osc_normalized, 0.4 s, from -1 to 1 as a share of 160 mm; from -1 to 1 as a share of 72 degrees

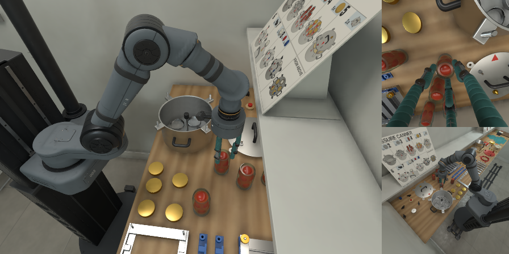R 527 212 99, -1 0 -100, -64 77 1, 51. Base. Camera 597 -248 712, -27 65 -72, 94 34 -4

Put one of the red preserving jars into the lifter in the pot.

[-0.032, 0.103, 0.467, 0.000, 0.002, 0.100, 0.37, 0.000, 0.000, 0.000]
